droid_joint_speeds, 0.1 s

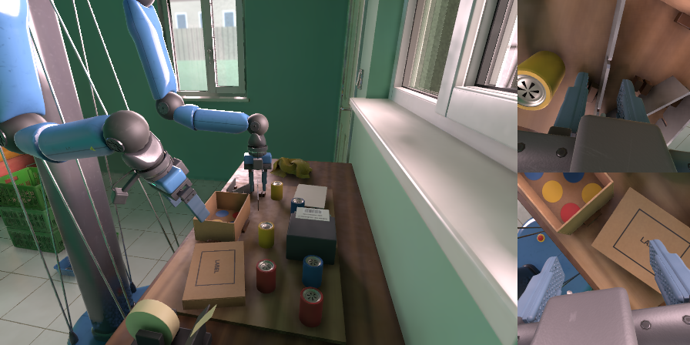R joints 12 -18 120 26 -92 -68, 370 -174 969, 24 40 -88, 86 -51 0, 94. L joints -1 4 83 5 -86 -76, 458 187 857, 1 -9 -100, -97 -23 1, 34. Torso joints 830. Base. Camera 643 -684 1282, -19 90 -38, 98 20 -1

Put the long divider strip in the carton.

[0.00, 0.00, 0.00, 0.00, 0.00, 0.00, 0.00, 0.00, 0.01, -0.13, 0.00, 0.11, -0.01, 0.64, 0.000, 0.000, 0.000, 0.00]
